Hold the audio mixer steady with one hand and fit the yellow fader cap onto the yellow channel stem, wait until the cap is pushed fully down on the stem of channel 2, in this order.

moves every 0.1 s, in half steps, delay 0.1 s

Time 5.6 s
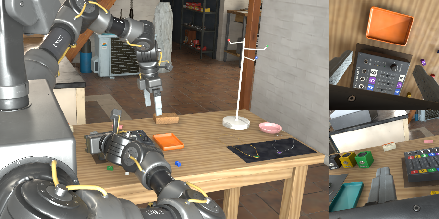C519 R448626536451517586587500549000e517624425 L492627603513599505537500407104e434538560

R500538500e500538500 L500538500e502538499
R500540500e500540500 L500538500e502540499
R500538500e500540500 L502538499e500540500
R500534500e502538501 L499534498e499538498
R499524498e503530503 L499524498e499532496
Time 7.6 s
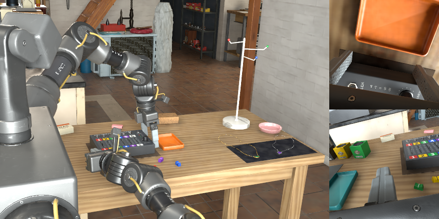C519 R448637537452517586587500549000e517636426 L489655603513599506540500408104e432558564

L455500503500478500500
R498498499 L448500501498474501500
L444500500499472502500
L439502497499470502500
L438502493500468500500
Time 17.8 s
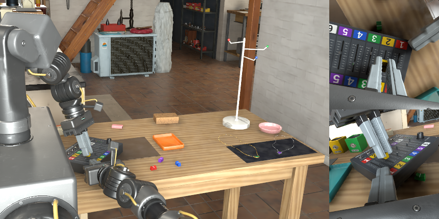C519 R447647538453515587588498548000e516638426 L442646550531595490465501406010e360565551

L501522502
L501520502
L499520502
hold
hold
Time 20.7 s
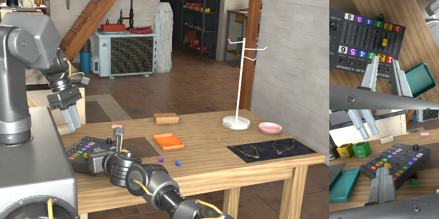C519 R453632527453517587588498548000e528628420 L431626554531595490465501406021e351554535

R503496495
hold
hold
hold
hold
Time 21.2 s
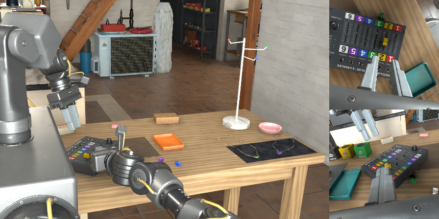C519 R454631526453517587588498548000e529628419 L431626554531595490465501406021e351554535

hold
hold
hold
hold
hold
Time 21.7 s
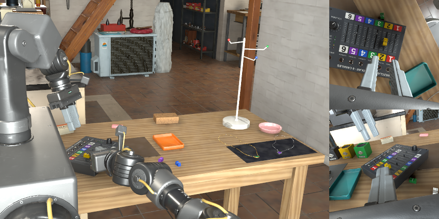C519 R454631526453517587588498548000e528628419 L431626554531595490465501406021e351554536

hold
hold
hold
hold
hold
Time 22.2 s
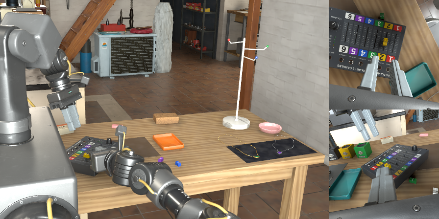C519 R454631526453517587588498548000e528628419 L431626554531595490465501406021e351554536

done
